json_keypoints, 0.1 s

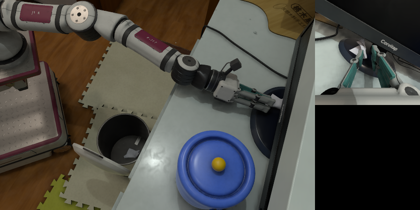R 1125 -612 804, 76 -63 -16, -51 -74 44, 22. Camera 731 -804 1429, 14 41 -90, 94 -34 -1
{"arm": {"points": [1033.7, -536.7, 822.7, 1136.1, -596.3, 794.4, 1114.7, -627.2, 813.0]}}

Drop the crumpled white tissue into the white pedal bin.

{"arm": {"points": [1037.5, -539.1, 820.6, 1139.2, -599.0, 790.7, 1118.9, -629.3, 811.5]}}
